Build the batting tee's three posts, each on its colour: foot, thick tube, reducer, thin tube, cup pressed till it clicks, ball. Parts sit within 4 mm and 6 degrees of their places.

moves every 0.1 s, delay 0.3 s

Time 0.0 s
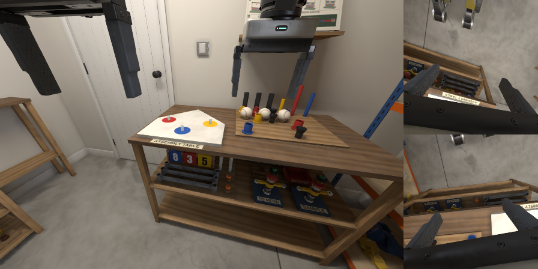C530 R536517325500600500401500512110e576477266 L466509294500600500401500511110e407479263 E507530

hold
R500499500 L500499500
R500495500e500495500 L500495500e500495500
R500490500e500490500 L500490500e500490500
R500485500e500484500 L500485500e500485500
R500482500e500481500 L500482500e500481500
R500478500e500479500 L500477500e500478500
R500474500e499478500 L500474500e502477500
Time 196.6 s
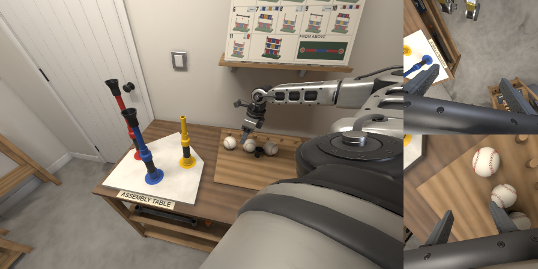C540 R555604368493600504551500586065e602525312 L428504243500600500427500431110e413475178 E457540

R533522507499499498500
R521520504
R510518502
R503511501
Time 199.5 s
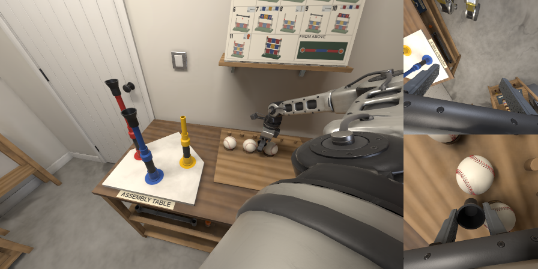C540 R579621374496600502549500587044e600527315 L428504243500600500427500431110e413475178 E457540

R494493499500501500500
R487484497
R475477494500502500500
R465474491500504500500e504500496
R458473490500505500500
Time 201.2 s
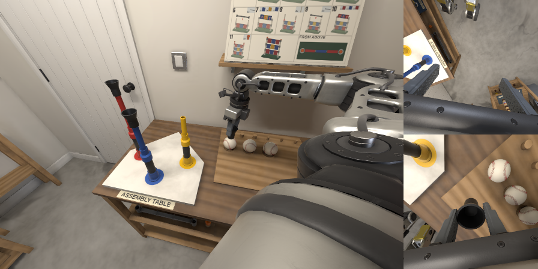C540 R534589363496600503562500578044e595529320 L428504243500600500427500431110e413475178 E457540

R454470499500505500500e462503525
R454471498500505500500
R454471498500504500500
R455472498500504500500
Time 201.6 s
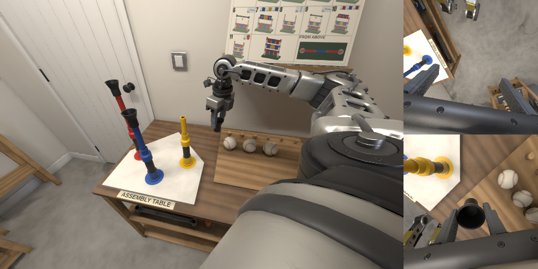C540 R514576362497600503567500574044e579533333 L428504243500600500427500431110e413475178 E457540

R457473499500504500500
R463477499500504500500e464486509 Le500500500
R472484499e474482505
R483495499e489487501
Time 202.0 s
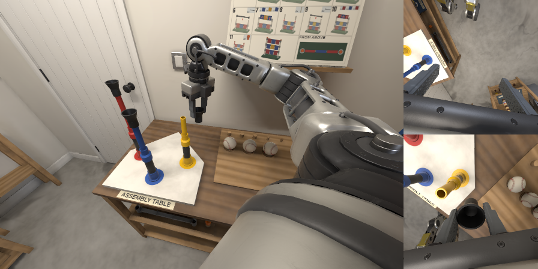C540 R497565362497600503572500570044e564532339 L428504243500600500427500431110e413475178 E457540

R492506500500501501500e498495500
R497507500
hold
hold
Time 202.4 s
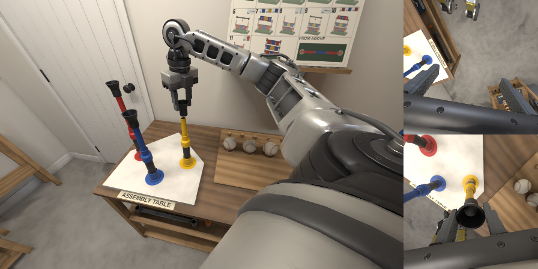C540 R485559361498600503574500567044e552527342 L427505243500600500427500431110e413475178 E457540

hold
hold
R501502500
R501503500501500499500
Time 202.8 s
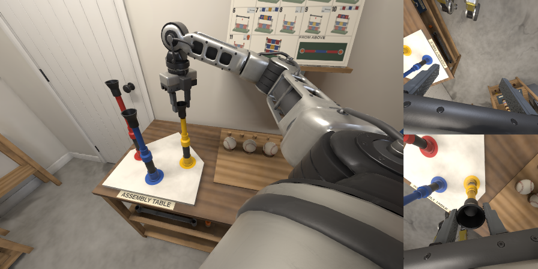C540 R484560361497600503575500567044e552527342 L428504243500600500427500431110e413475178 E457540

R501504500
R500505500
R500506500
R500506500
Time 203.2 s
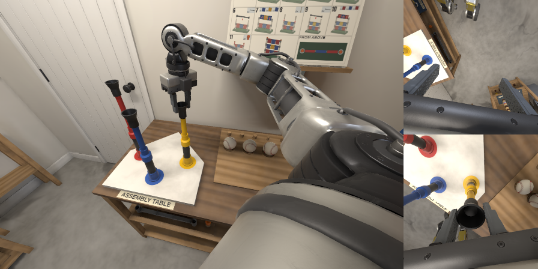C540 R484561361498600504575499567044e552527342 L428504243500600500427500431110e413475178 E457540

R500506500
R500505500
R500505500
R500505500
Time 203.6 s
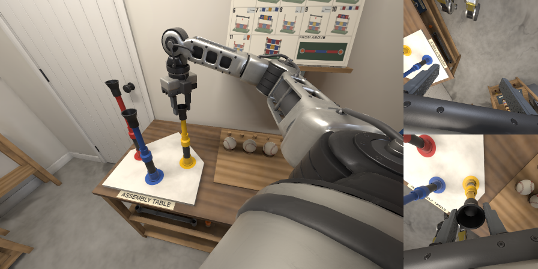C540 R484564361498600504575499567044e553528342 L428504243500600500427500431110e413475178 E457540

R500505500
R500505500
R500506500
R500505500
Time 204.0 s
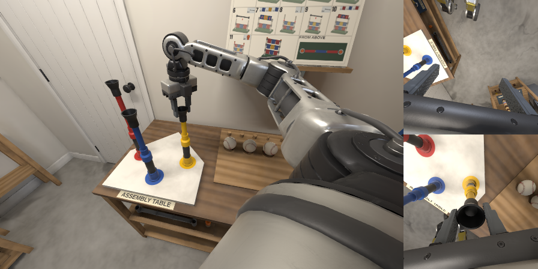C540 R484566361498600504575499566044e553528341 L428504243500600500427500431110e413475178 E457540

R500503500
hold
R500503501500500500500
hold
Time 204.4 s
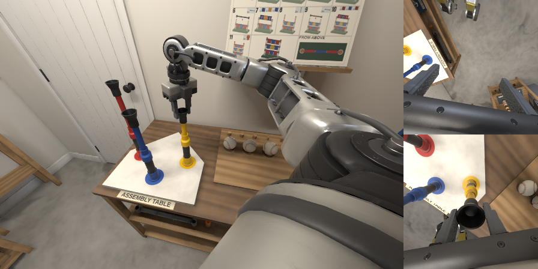C540 R484567361497600504575499567044e553529342 L428504243500600500427500431110e413475178 E457540

R501504500
R501506500
R500508501
R500510501
R500512501
R501514501
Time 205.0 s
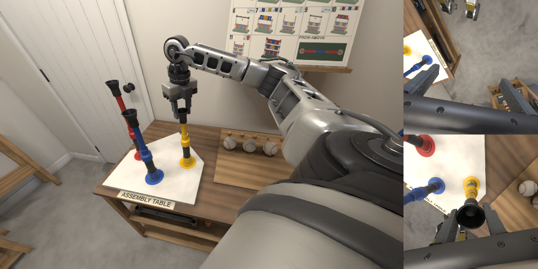C540 R484567361497600504575500567044e554529342 L428504243500600500427500431110e413475178 E457540

R501517501
R501519501
R501520501
R500502502499500500500
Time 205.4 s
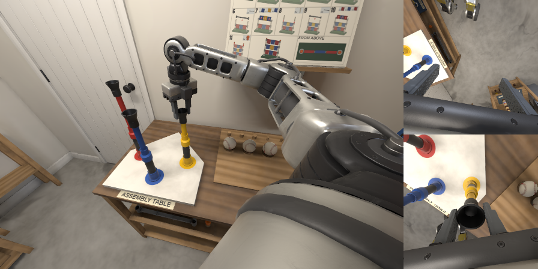C540 R484568361496600505575500567044e554530342 L428505243500600500427500431110e413475178 E457540

R501501502499500499500
hold
hold
hold
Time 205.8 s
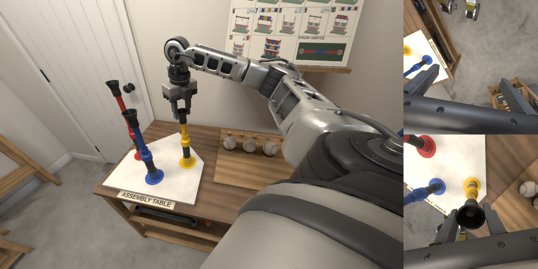C540 R484568361496600505575500567044e554530341 L427505243500600500427500431110e413475178 E457540

hold
R501502500499500499521
hold
R500500499500500499500
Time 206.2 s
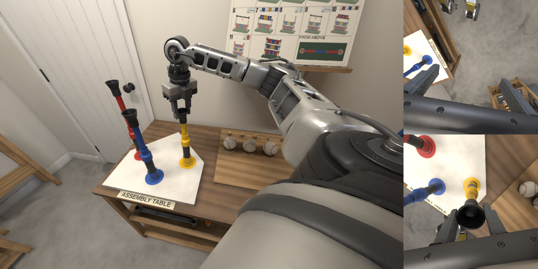C540 R484568361496600505575500567044e554530341 L428504243500600500427500431110e413475178 E457540

R500499499
R500497500
R500488500
R501479499500500500528
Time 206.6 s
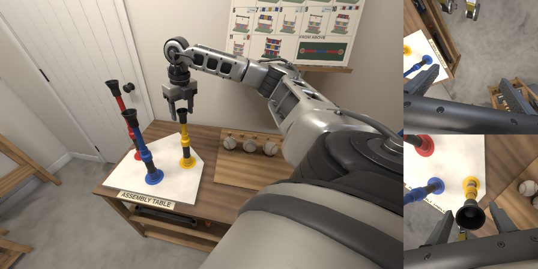C540 R484568361497600504575499566065e554530341 L428504243500600500427500431110e413475178 E457540

R505481494500501500500
R510489489501503501500
R519500483503507503500
R527508480506512504500
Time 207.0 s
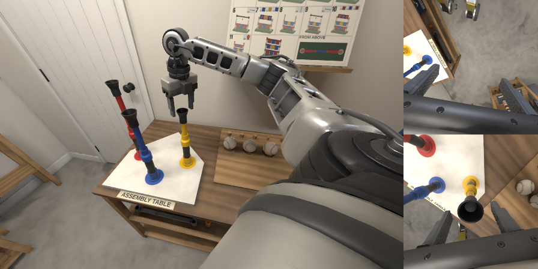C540 R485562360497600504575499566093e554527341 L428504243500600500427500431110e413475178 E457540

R532514485507515505500
R534517494507516505500
R535520505508516504500
R536522514508516503500
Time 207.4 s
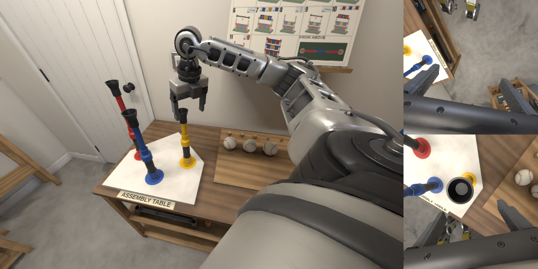C540 R493563353494599511583499556093e563528339 L427504243500600500427500431110e413475178 E457540

R536525521508516503500
R535527526509515503500
R533530528509515502500
R531532528509516501500
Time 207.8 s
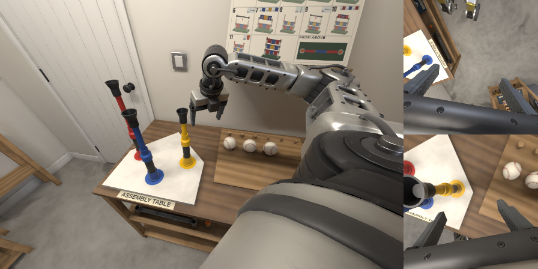C540 R508572357492597524594499535093e581530331 L427504243500600500427500431110e413475178 E457540

R530533529509516501500
R529534528510516500500
R528536528510516500500
R526536527510516499500
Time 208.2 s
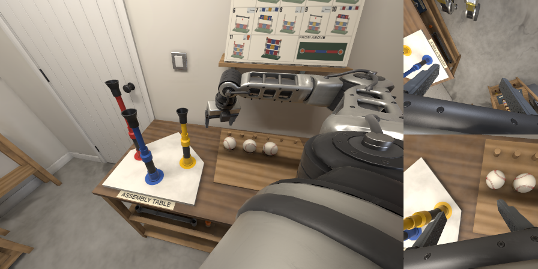C540 R522585369496592538599499512093e591531324 L428504243500600500427500431110e413475178 E457540

R526537527509515499500
R525537527509515499500
R524535525509515498500
R520532521508513498500
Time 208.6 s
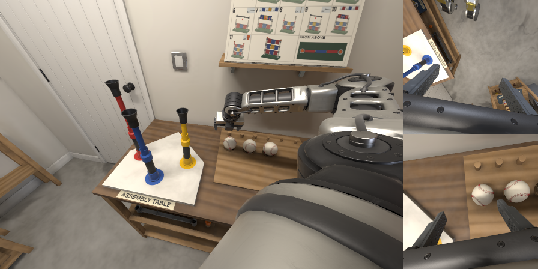C540 R535602382509585552599499485093e592532323 L428504243500600500427500431110e413475177 E457540

R514525515505509498500
R508517509503505499500
R503509503
R501503500501501500500
